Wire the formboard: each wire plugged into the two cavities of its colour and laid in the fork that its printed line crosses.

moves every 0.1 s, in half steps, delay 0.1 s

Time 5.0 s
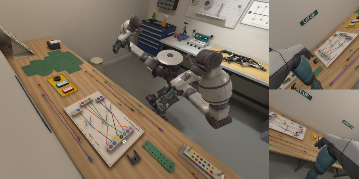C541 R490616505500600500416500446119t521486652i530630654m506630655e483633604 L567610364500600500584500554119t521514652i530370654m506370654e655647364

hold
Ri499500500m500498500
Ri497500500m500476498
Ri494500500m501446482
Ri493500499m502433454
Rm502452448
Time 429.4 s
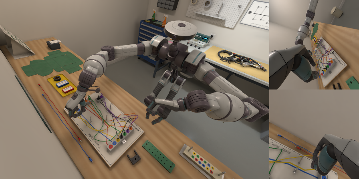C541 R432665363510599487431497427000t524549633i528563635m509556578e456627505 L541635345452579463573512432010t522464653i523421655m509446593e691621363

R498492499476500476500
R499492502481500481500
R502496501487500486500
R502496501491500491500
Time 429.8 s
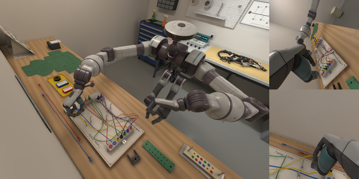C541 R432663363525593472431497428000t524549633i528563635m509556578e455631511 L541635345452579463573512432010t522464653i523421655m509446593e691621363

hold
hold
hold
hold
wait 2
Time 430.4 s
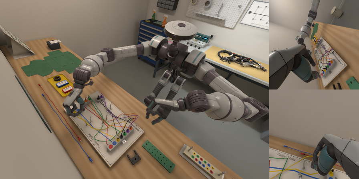C541 R432663363527591470431497428000t524549633i528563635m509556578e455632511 L541635345452579463573512432010t522464653i523421655m509446593e691621363

R507500508
R515502519
R518506526502500501500
R518512526503500504500
R511522517509500509500
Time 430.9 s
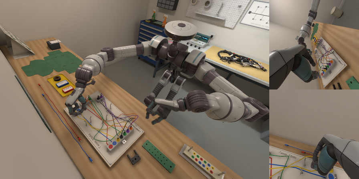C541 R435664366527592470431497428000t524549633i528563635m509556578e454633516 L541635345452579463573512432010t522464653i523421655m509446593e691621363

R504534509513500514500
R502538501515500515500
R500538500515500515500
R500538500517500516500
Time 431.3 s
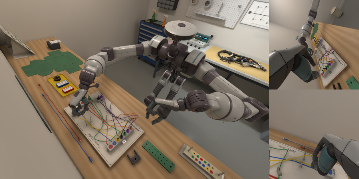C541 R436671369518596478431496428000t524549633i528563635m509556578e454632514 L541635345452579463573512432010t522464653i523421655m509446593e691621363

R497538501516500517500
R499538502516500517500
R499536502515500515500
R500528500512500511500
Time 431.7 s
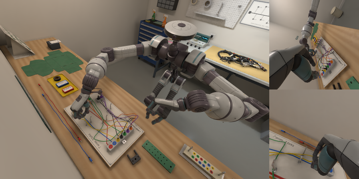C541 R435679369507599489431497427000t524549633i528563635m509556578e455632510 L541635345452579463573512432010t522464653i523421655m509446593e691621363

R500518500507500508500
R500508500
hold
hold
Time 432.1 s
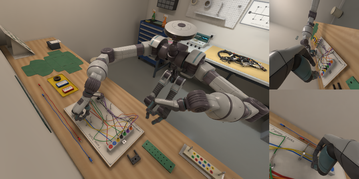C541 R435682370502600493432496427000t524549633i528563635m509556578e456632509 L541635345452579463573512432010t522464653i523421655m509446593e691621363

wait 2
R500504500
R500508500
Rt502510495i502491493m500499503
Rt500491502i498513501m500498509
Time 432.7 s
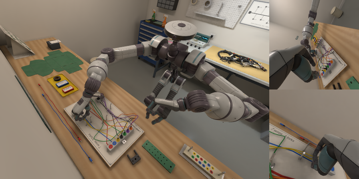C541 R435683370502600493432497427000t524549633i528563635m509556578e456633509 L541635345452579463573512432010t522464653i523421655m509446593e691621363

Rt498476504i496525503m500499509
Rt499473504i494530503m499500508
Rt500480503i496522502m499500507
Rt500491500i498509501
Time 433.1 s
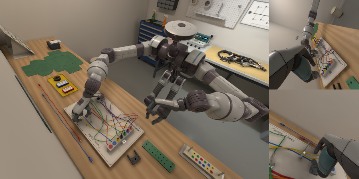C541 R435683370502600493432496427025t523526637i524590638m509554589e456633509 L541635345452579463573512432010t522464653i523421655m509446593e691621363

Rt500497499i500502500m500500503
Rt500500499i500499500
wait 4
R499500497
hold
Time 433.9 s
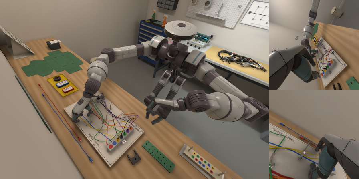C541 R435683370502600493432496427032t524522636i524594638m508554593e456633509 L541635345452579463573512432010t522464653i523421655m509446593e691621363

R499500497
R498500499
R496500498
R497498496
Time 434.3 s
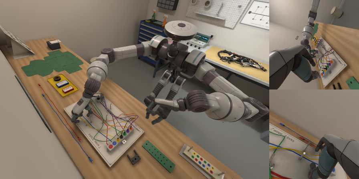C541 R435683369502600493432497427032t524522636i524594638m508554593e456633508 L541635345452579463573512432010t522464653i523421655m509446593e691621363

R499488497
R498478499
R498466499
R498458499502500501500
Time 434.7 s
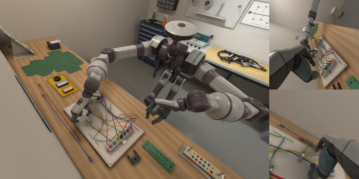C541 R434680369502600493432497427032t524522636i524594638m508554593e456631508 L541635345452579463573512432010t522464653i523421655m509446593e691621363

R499444497504500502500
R501434498503500504500
R501424498504500505500
R500422500504500505500
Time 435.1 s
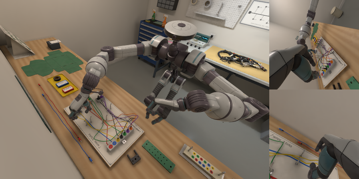C541 R434668368500600495432496427032t524522636i524594638m508554593e456624506 L541635345452579463573512432010t522464653i523421655m509446593e691621363

R500438500
R500464500504500502500
R500484500
hold
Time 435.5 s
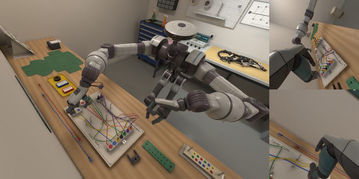C541 R434657368498600497432497427032t524522636i524594638m508554593e456619504 L541635345452579463573512432010t522464653i523421655m509446593e691621363

hold
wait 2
R502488510t500503497i501497497
R504470522t500507497i501493497
R504440543t500509498i501490498
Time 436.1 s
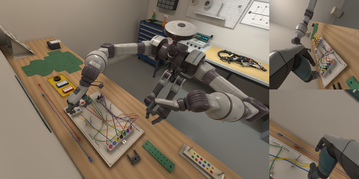C541 R434656370498600498432497427029t524524635i524592636m508554593e456618506 L541635344452579463573512432010t522464653i523421655m509446593e691621363

R507416563t500509499i501490499
R513404582i501490500
R516410597500500500500t501504500i501495500
R516434615t500506500i500495500
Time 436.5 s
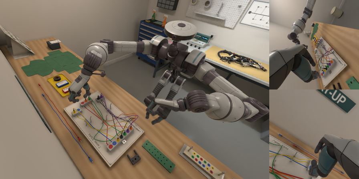C541 R436639383497600497432496427013t524534633i526580635m508554593e452611520 L541635345452579463573512432010t522464653i523421655m509446593e691621363

R516460627t500507500i501495500
R518480636t500498499i501497499
R520488637t501504497i502490496m500500497
R520490637t500498500i500499500m500501500
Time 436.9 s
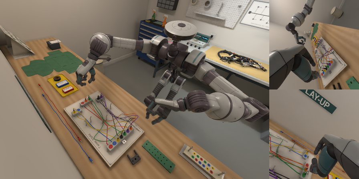C541 R440631409497600497432495427007t524537633i527575635m508554593e449610545 L541635345452579463573512432010t522464653i523421655m509446593e691621363

R520490637t500502501m500500501
R521492638t500502501
R520492633t500506498i500495498m500500499
R517492618t500501500i500501500m501500500e525494615
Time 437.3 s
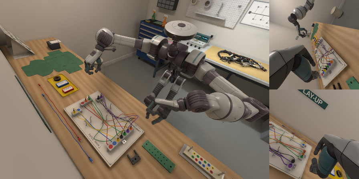C541 R445629437497600496432495427004t524540633i527574635m508554593e452612572 L541635345452579463573512432010t522464653i523421655m509446593e691621363

R514492598t500501501m500500501e525492593
R511494569m500500501
R507500542
R502500517
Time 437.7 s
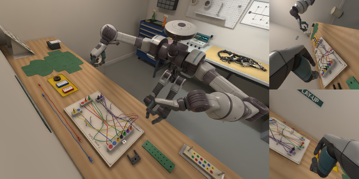C541 R447628456497600497432495427002t525542633i527575635m509554593e456611587 L541635345452579463573512432010t522464653i523421655m509446593e691620363

R500502504
hold
hold
B501500500
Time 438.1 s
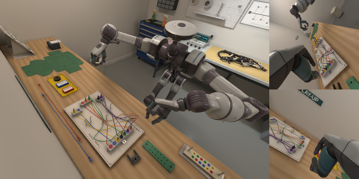C541 R447628457498600497432496427002t525542634i527575635m509554593e456611587 L541635345452579463573512432010t522464653i523421655m509446593e691620363

B509498500
B523495500
B539491501
B550488501
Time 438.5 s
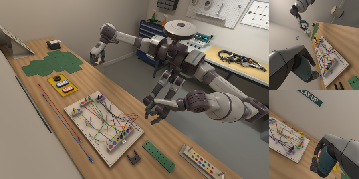C541 R442626453497600497432496427002t525542634i527575635m509554593e449611582 L536634341452579462573512433010t522464653i523421655m509446593e684620358

B555487501
B553488501
B544490501
B529493501
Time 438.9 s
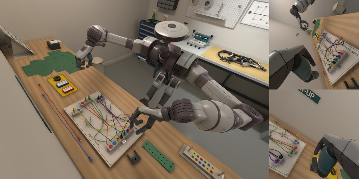C541 R422628438498600498432497427002t525542634i527575635m509554593e431611569 L516636327452580463573512433010t522464653i523421655m509446593e666620346

B512497500
hold
hold
hold
